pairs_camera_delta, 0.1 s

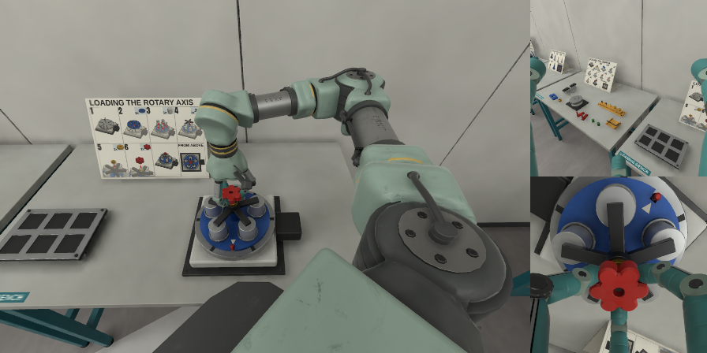R -89 46 620, 0 69 72, -100 6 -6, 37, tips 0 -27 145, 23 13 145, -23 14 145. L -555 65 -11, -64 -50 58, 67 -73 12, 142, tips 0 82 147, 71 -41 147, -71 -41 147. Base. Head -46 46. Camera 673, 0 -70 -72

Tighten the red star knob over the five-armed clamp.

R: position x=+1 y=-1 z=+0 rotation rx=+0.0 ry=-0.1 rz=-0.3 grip=-7 thumb thumb_x=+0 thumb_y=-1 thumb_z=+0 index index_x=+0 index_y=+1 index_z=+0 middle middle_x=-1 middle_y=+0 middle_z=+0 | L: position x=+0 y=+0 z=+0 rotation rx=+0.0 ry=-0.1 rz=+0.1 | base forward=+0 left=+0 turn_left=+0.0 | head pan=+0.1 tilt=+0.0
